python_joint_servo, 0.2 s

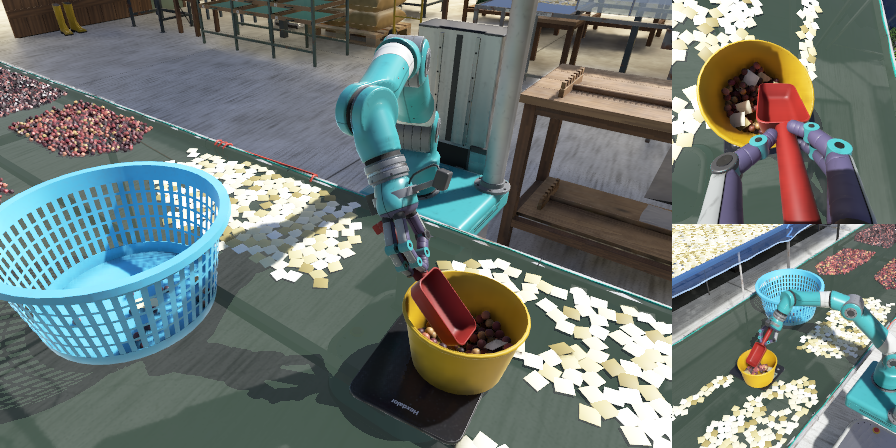R joints -20 38 60 13 70 -17, 552 292 176, 22 57 -79, 95 4 30, 11, tips 0 -13 121, 10 10 122, -10 16 122. Torso joints 507. Camera 1053 545 608, -65 -52 -55, -62 79 -2
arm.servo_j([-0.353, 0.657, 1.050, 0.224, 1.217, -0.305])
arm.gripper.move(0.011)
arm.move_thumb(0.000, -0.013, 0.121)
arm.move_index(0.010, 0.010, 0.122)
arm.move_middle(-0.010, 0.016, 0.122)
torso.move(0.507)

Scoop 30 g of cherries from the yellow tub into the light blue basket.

arm.servo_j([-0.457, 0.781, 0.688, -0.213, 1.533, -0.350])
arm.gripper.move(0.000)
arm.move_thumb(0.000, 0.008, 0.111)
arm.move_index(0.010, 0.001, 0.119)
arm.move_middle(-0.010, -0.010, 0.109)
